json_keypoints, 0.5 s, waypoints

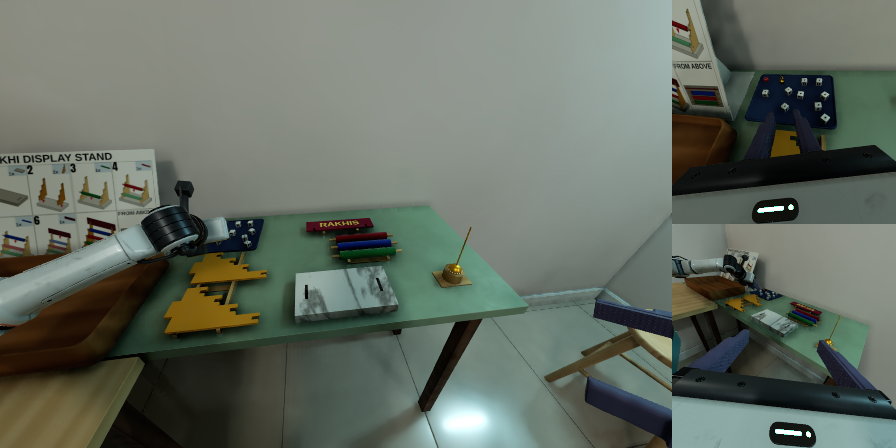R 359 -233 184, 51 80 -33, 84 -55 -4, 128. L 549 467 68, 64 46 -62, 58 -81 0, 34. Base. Head 14 33. Camera 157 22 431, 81 20 -54, 24 -97 0
{"right": {"points": [298.1, -328.4, 223.4, 297.0, -192.0, 187.5, 420.6, -273.2, 181.0]}, "left": {"points": [472.9, 411.7, 142.0, 565.0, 445.3, 67.8, 533.7, 488.8, 67.9]}, "base": [0.0, 0.0, 0.000], "head": [0.244, 0.575]}

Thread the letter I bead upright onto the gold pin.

{"right": {"points": [298.0, -328.4, 223.4, 296.9, -192.1, 187.5, 420.6, -273.2, 181.0]}, "left": {"points": [549.7, 387.2, 137.8, 642.1, 407.5, 59.9, 619.3, 451.5, 60.1]}, "head": [0.243, 0.574]}
